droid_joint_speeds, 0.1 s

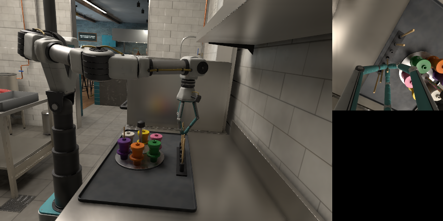R joints 81 30 -77 57 -101 92 25, 674 -184 139, 0 0 -100, -100 -2 0, 3, tips 0 -8 199, 6 4 200, -8 5 200. Torso joints 452. Base. Camera 639 -1026 462, -6 96 -26, 100 8 6

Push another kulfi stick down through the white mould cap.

[0.18, -0.02, 0.04, -0.03, 0.06, 0.19, -0.01, 1.00, 0.000, 0.000, 0.000, 0.000, 0.000, 0.000, 0.000, 0.000, 0.000, 0.000, 0.000, 0.000, 0.00]
